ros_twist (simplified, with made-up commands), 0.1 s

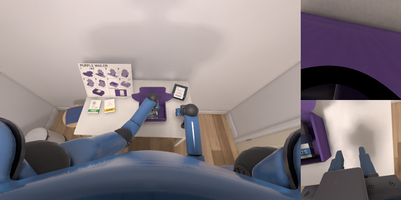R 438 -204 931, 34 1 -94, 3 -100 0, 36. L 495 -3 828, 4 0 -100, 4 -100 0, 94. Base. Camera 97 2 1699, 50 1 -86, 3 -100 0

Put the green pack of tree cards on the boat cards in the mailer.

right_twist: {linear: {x: 0.000, y: 0.000, z: 0.000}, angular: {x: 0.00, y: 0.00, z: 0.00}}
right_gripper: {position: 0.036}
left_twist: {linear: {x: -0.007, y: 0.010, z: 0.226}, angular: {x: 0.00, y: 0.00, z: 0.00}}
left_gripper: {position: 0.094}
cmd_vel: {linear: {x: 0.000, y: 0.000}, angular: {z: 0.00}}
